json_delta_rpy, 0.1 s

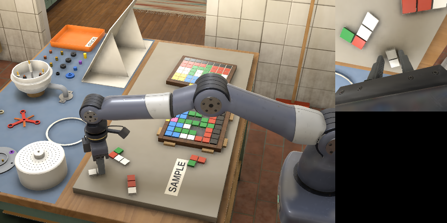R 731 113 54, 0 0 -100, -50 86 0, 37. Base. Camera 276 1036 1035, 20 -77 -61, -97 -25 0

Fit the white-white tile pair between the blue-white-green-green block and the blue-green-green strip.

{"arm": {"position": {"x": -0.4, "y": 0.2, "z": -2.9}}}
